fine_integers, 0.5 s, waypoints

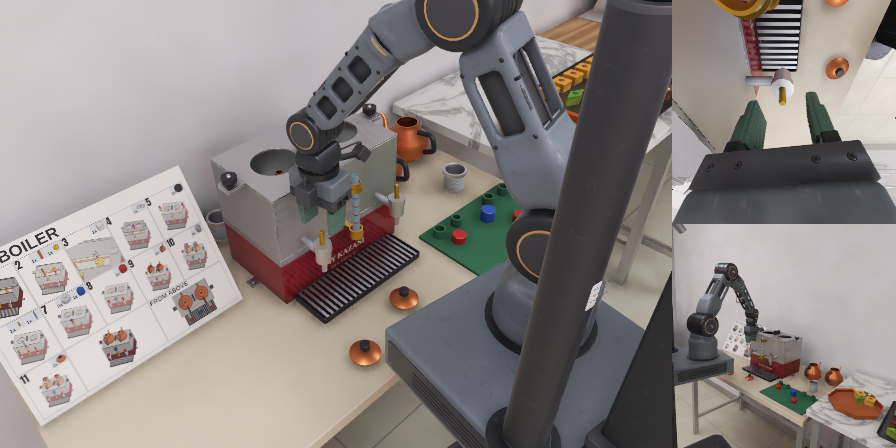R 437 138 954, 0 0 -100, -94 -33 0, 50. Base. Camera -268 540 1604, 66 -40 -63, -55 -83 -5
43735,13754,95393,25641,-18132,-44,5010,0,0,0

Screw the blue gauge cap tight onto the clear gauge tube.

39643,3499,97833,27913,-14333,40,5010,4,0,-2
